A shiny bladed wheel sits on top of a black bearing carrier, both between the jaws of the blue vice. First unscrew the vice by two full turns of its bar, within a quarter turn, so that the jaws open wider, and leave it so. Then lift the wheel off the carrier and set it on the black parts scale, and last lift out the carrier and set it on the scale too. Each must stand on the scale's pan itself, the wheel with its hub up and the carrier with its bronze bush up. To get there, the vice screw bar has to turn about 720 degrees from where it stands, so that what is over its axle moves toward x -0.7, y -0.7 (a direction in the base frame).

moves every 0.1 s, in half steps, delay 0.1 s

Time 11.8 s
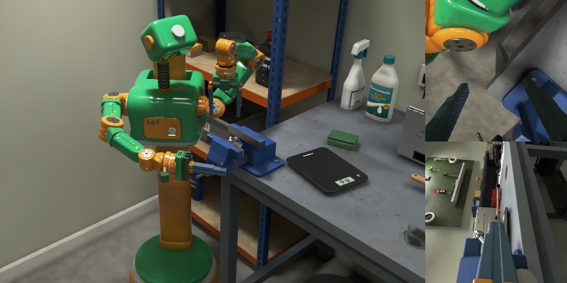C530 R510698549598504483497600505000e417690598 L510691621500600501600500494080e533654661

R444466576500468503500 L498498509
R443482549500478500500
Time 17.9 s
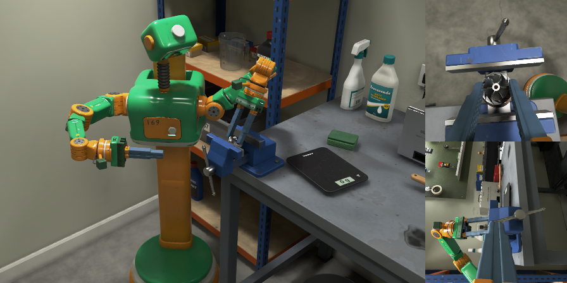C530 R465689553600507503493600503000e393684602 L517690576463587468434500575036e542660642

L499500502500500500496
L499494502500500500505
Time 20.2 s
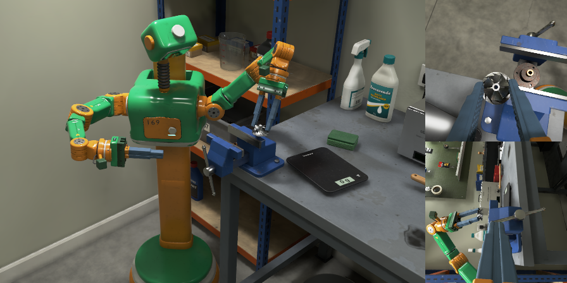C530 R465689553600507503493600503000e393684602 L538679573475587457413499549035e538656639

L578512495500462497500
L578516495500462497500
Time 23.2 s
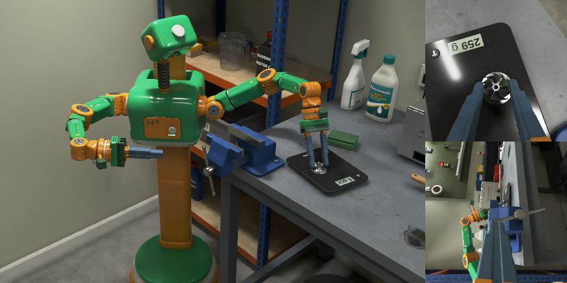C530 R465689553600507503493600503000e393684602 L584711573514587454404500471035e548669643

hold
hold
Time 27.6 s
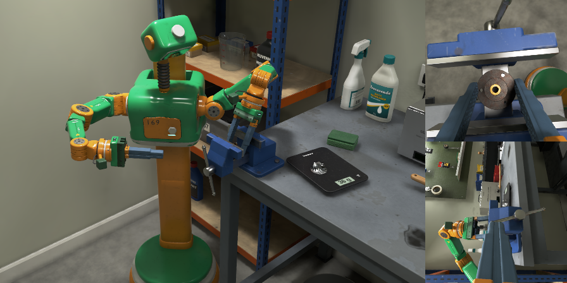C530 R465689553600507503493600503000e393684602 L517700576468590471434500575052e543661642

hold
L499500502500500500492
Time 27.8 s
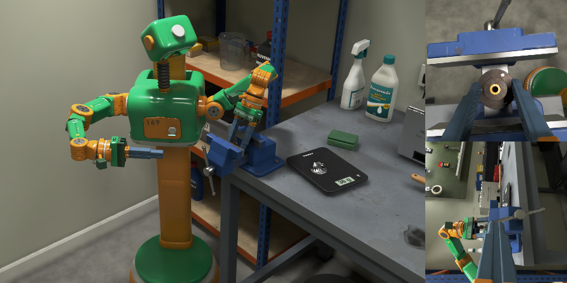C530 R465689553600507503493600503000e393684602 L517700576468590471434500575044e543661642

hold
L499500502500500500492
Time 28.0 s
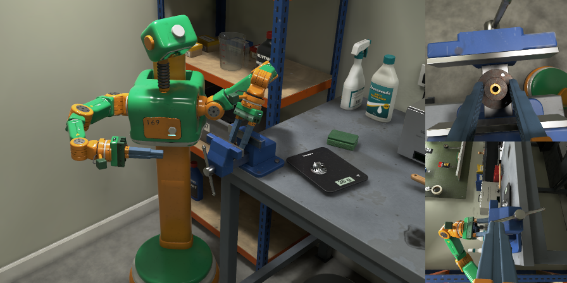C530 R465689553600507503493600503000e393684602 L517700576468590471434500575036e543661642

hold
L497498503500500500492
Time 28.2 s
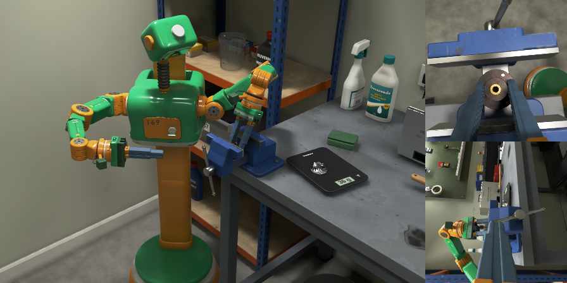C530 R465689553600507503493600503000e393684602 L517700576468590471434500575032e543661642

hold
hold
L497488503
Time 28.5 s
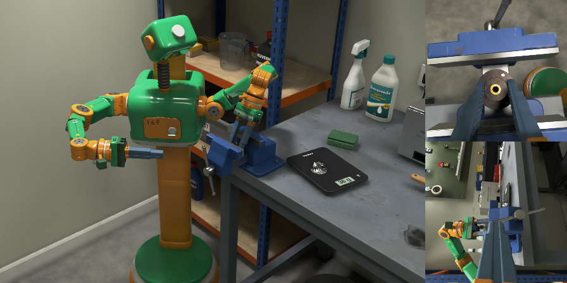C530 R466689553600507503493600503000e393684602 L517700576468590471434500575031e543661642

L497476503
L497466503
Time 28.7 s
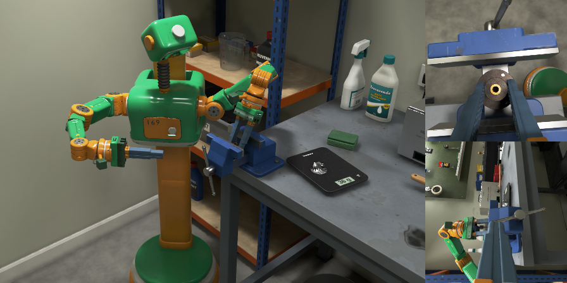C530 R466689553600507503493600503000e393684602 L517700576468590471434500575031e543661642

L499458504
L497454503
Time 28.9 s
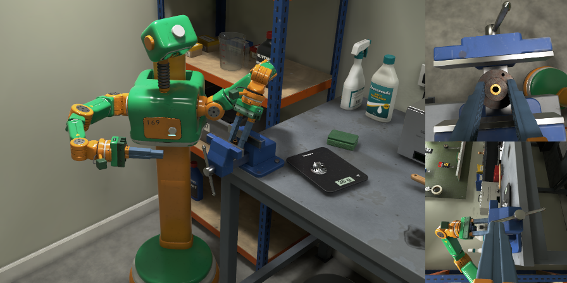C530 R465689553600507503493600503000e393684602 L517696576468590472434500575031e542660641

L497454503
L496456502
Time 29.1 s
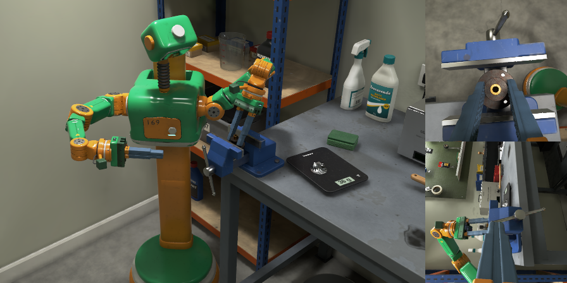C530 R465688553600507503493600503000e393684602 L517692576468590472434500575031e540658641

L499456502
L499456502
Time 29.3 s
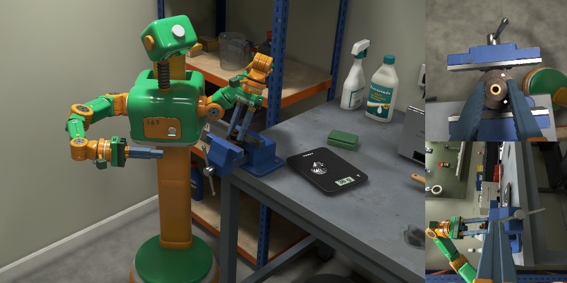C530 R465689553600507503493600503000e393684602 L517687576468590472434500575031e538656639

L497458503497502500500
L497474503
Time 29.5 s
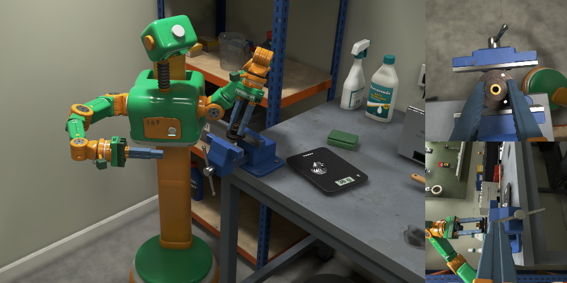C530 R465689553600507503493600503000e393684602 L517682576468590472434500575031e535654638

L497490503
hold
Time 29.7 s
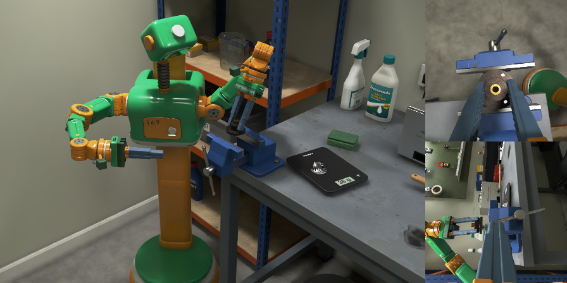C530 R465689553600507503493600503000e393684602 L517679576468590471434500575031e534653637

L497498503
L502498504500498500500
L528496508500486500500
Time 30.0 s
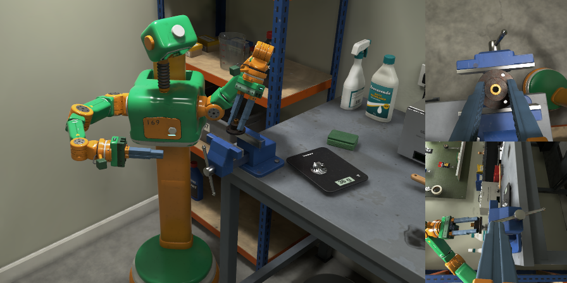C530 R466689553600507503493600503000e393684602 L517679576468590471434500575031e534653637

L559494510500472500500
L576494512500464500500
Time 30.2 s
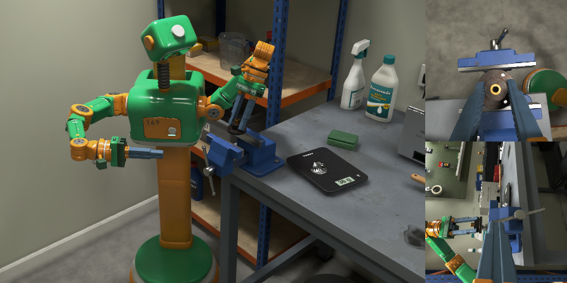C530 R465689553600507503493600503000e393684602 L519679577469590470431500573031e534654637

L579498512500460500500
L579502512498460499500
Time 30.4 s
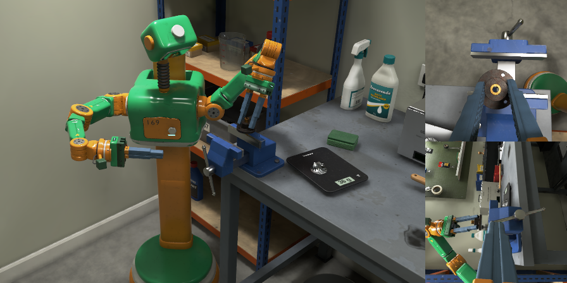C530 R465688553600507503493600503000e393684602 L527678578472590466423500563031e536654639

L576504512498462499500
L575504513500462500500
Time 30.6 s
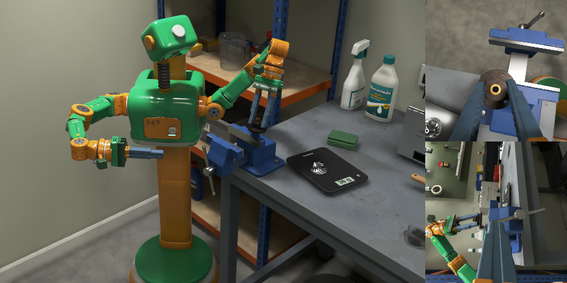C530 R466689553600507503493600503000e393684602 L536679578477590462414500552031e537655641

L575508513501462498500
L577512515501460498500
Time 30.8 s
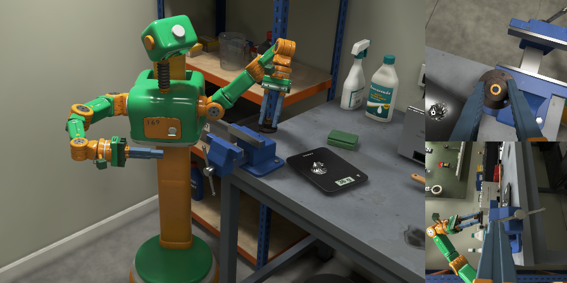C530 R465689553600507503493600503000e393684602 L544679580482589459408500540031e538656642

L577514515501460498500
L574514515498460499500
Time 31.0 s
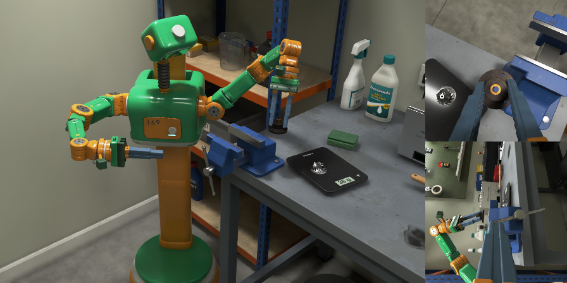C530 R465689553600507503493600503000e393684602 L552681581488590458404499527031e539657643

L571518515498462499500
L570522517501462498500
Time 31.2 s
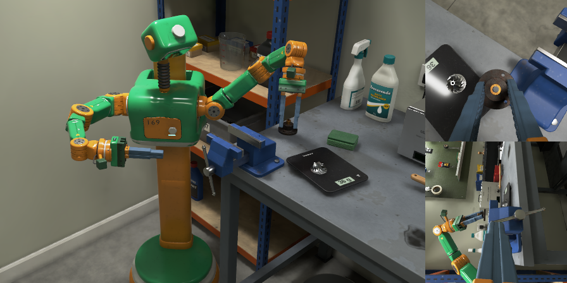C530 R466689553600507503493600503000e392684602 L560682582494590456401499513031e541658643

L570522517501460498500
L570526517501460498500
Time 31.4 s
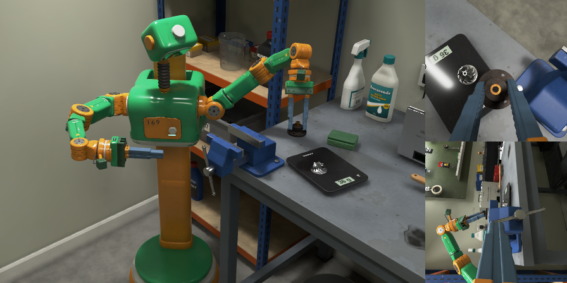C530 R466688553600507503493600503000e392684602 L568685583500590456400499499031e542659644

L568530518501462498500
L568534518501462498500
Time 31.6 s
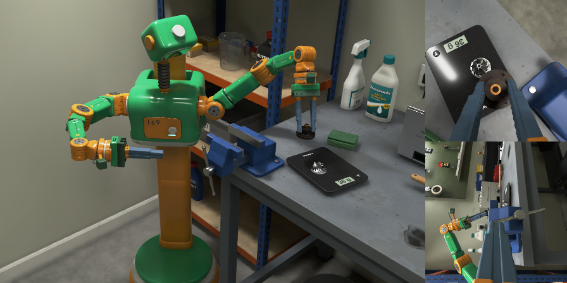C530 R465689553600507503493600503000e392684602 L575688585506590457401499485031e543661644

L565538518500462500500
L554546517500466500500
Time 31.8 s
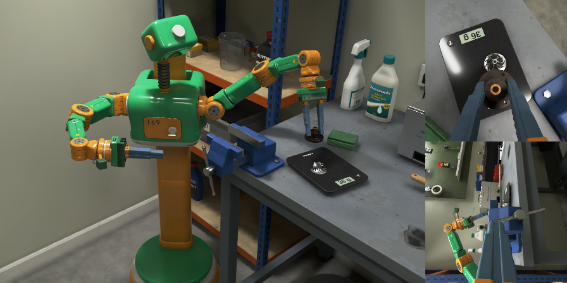C530 R465689553600507503493600503000e392684602 L582692586512590458404500472031e544662644

L538556514501474498500
L521560510501486498500
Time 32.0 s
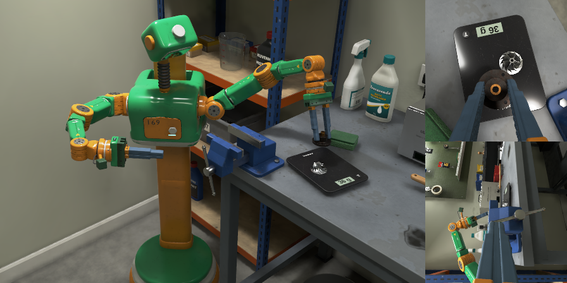C530 R466689553600507503493600503000e392684602 L589697588516590460408499460031e546664645

L505556507
L497536503
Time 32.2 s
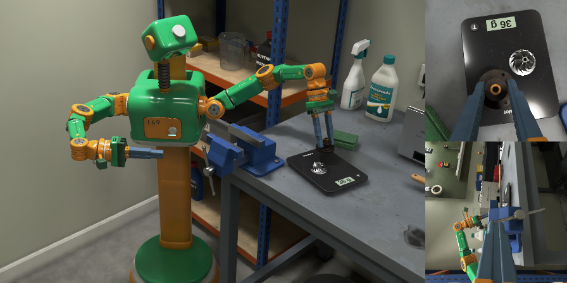C530 R466689553600507503493600503000e392684602 L592703588519590461411500455031e548667647

hold
hold
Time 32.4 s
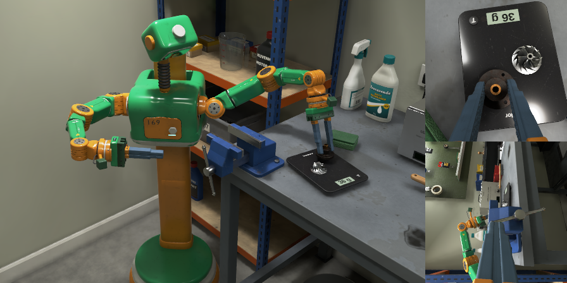C530 R466689553600507503493600503000e392684602 L592708588519590461411500455031e549669650

hold
hold
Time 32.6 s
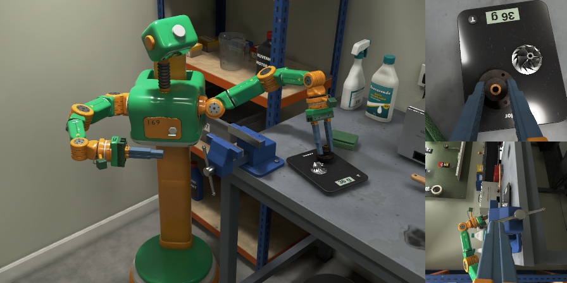C530 R465689553600507503493600503000e392684602 L592708588519590462411500455031e549669650

hold
L497500503
L497504503
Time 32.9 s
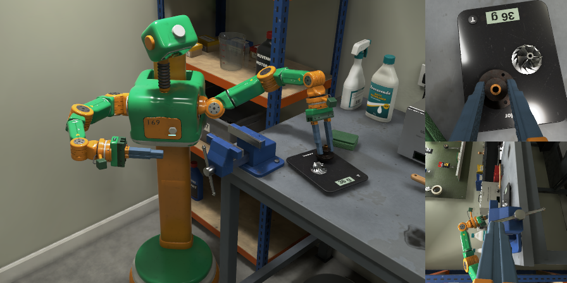C530 R465689553600507503493600503000e392684602 L592708588519590462411500455031e549669650

L497506503
L496506505
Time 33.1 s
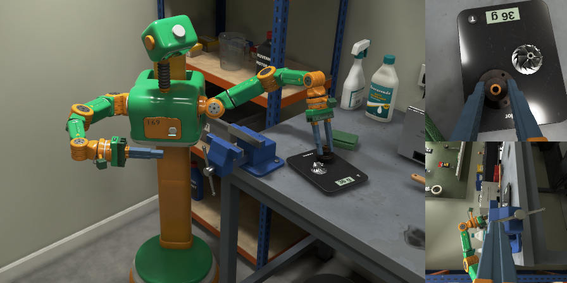C530 R465689553600507503493600503000e392684602 L592709588519590462411500455031e549669650

L496506505
L497506503498498499500
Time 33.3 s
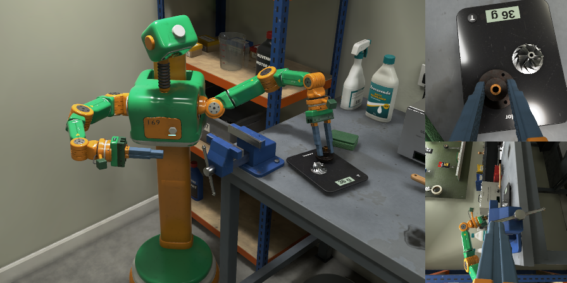C530 R466689553600507503493600503000e392684602 L592710588519590462411500455031e549670650

L497504503
L496504505
